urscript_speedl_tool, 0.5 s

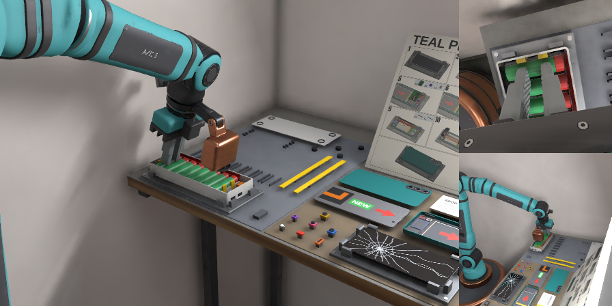R -131 493 1071, -26 94 23, 65 0 76, 14. Camera 1337, -1 41 91, 100 2 0

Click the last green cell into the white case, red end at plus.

speedl(in_tool([0.008, 0.008, -0.041, -0.01, -0.02, -0.07]), a=5)
rq_move(222)
